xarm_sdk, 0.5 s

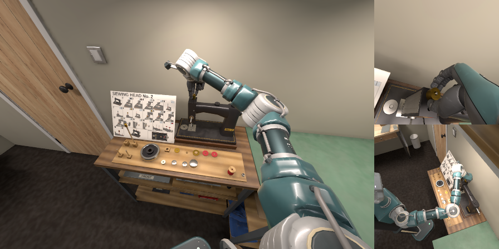R 686 -275 297, 0 0 -100, 70 -72 0, 24, tips 15 26 125, 24 64 126, 6 65 126, -10 41 59, -22 40 53. Base. Head -21 44. Camera 132 -32 653, 67 -25 -69, -35 -94 0
arm.set_servo_cartesian([685.8, -275.3, 297.4, -180.0, 0.2, 44.2])
arm.set_gripper_position(212)
arm.move_thumb(15.1, 25.8, 124.5)
arm.move_index(23.8, 64.4, 125.9)
arm.move_middle(6.1, 65.3, 126.3)
arm.move_ring(-9.6, 41.0, 58.6)
arm.move_little(-21.7, 39.8, 53.1)
base.move(0.0, 0.0, 0.0)
head.move(-20.6, 43.7)

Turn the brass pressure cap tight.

arm.set_servo_cartesian([684.6, -274.3, 298.0, -179.6, 0.1, 99.5])
arm.set_gripper_position(290)
arm.move_thumb(15.0, 22.9, 124.5)
arm.move_index(23.6, 70.7, 125.7)
arm.move_middle(6.2, 70.8, 125.4)
arm.move_ring(-9.5, 40.9, 63.3)
arm.move_little(-21.5, 39.8, 55.6)
base.move(0.1, 0.0, 0.0)
